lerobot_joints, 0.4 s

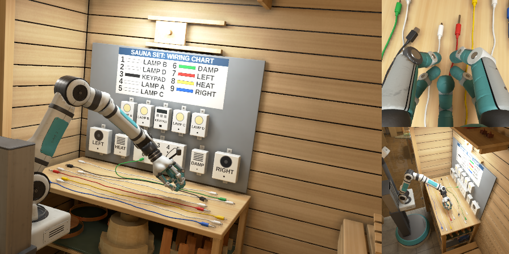R joints 20 18 107 121 -46 66, 557 -346 73, 11 -70 -71, -65 49 -58, 25, tips 0 -24 147, 24 -8 147, 10 13 146, 13 -17 93, -16 -5 147. Torso joints 588. Base. Camera -893 -927 609, 92 35 -17, 37 -92 11
{"j1.pos": 20.1, "j2.pos": 18.4, "j3.pos": 107.4, "j4.pos": 121.4, "j5.pos": -46.1, "j6.pos": 66.1, "grip.pos": 16, "thumb_x.pos": 0.0, "thumb_y.pos": -24.1, "thumb_z.pos": 146.7, "index_x.pos": 23.9, "index_y.pos": -8.0, "index_z.pos": 147.0, "middle_x.pos": 9.8, "middle_y.pos": 12.5, "middle_z.pos": 146.1, "ring_x.pos": 12.6, "ring_y.pos": -16.7, "ring_z.pos": 93.5, "little_x.pos": -15.8, "little_y.pos": -5.0, "little_z.pos": 146.5, "t1.pos": 587.9, "forward.pos": 0.0, "left.pos": 0.0, "turn_left.pos": 0.0}

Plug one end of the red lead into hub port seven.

{"j1.pos": 24.4, "j2.pos": 22.4, "j3.pos": 101.9, "j4.pos": 127.2, "j5.pos": -49.9, "j6.pos": 63.5, "grip.pos": 16, "thumb_x.pos": 0.0, "thumb_y.pos": -25.0, "thumb_z.pos": 147.5, "index_x.pos": 24.1, "index_y.pos": -7.8, "index_z.pos": 147.3, "middle_x.pos": 10.4, "middle_y.pos": 13.1, "middle_z.pos": 146.2, "ring_x.pos": 12.6, "ring_y.pos": -16.6, "ring_z.pos": 93.8, "little_x.pos": -15.7, "little_y.pos": -4.9, "little_z.pos": 146.6, "t1.pos": 587.9, "forward.pos": 0.1, "left.pos": 0.0, "turn_left.pos": 0.0}
